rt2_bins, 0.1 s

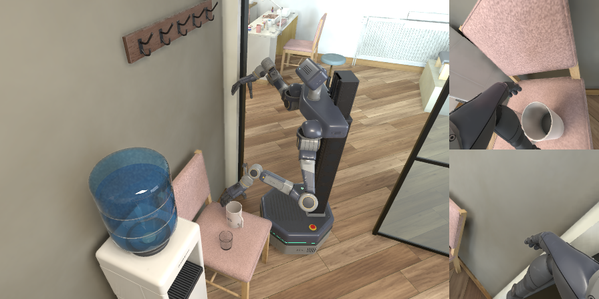R 404 -230 1029, 19 16 -97, 98 -9 17, 96, tips 15 -12 123, 21 106 124, 4 106 125, -13 107 122, -28 104 102. L 460 293 645, 0 0 -100, -97 -26 0, 96, tips 15 21 118, 21 -115 119, 4 -115 120, -13 -116 116, -28 -113 96. Camera 472 1392 1873, 2 -79 -62, -100 -2 -2

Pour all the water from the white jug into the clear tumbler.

0 128 128 128 128 128 128 0 128 128 128 128 128 128 128 128 128 128 128 128 128 128 128 128 128 127 128 128 128 0 128 127 128 128 128 128 128 128 128 128 129 129 128 129 129
